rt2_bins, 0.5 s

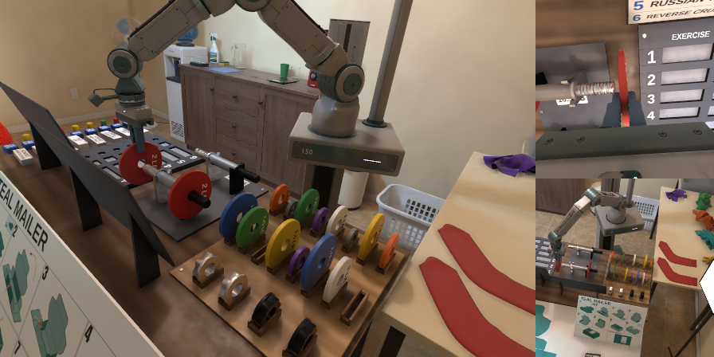R 365 -525 134, 0 1 -100, -45 -89 -1, 10. Base. Camera 1057 -20 471, -87 -16 -47, -22 97 7

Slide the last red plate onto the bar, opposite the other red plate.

0 128 128 122 128 128 128 255 128 128 128
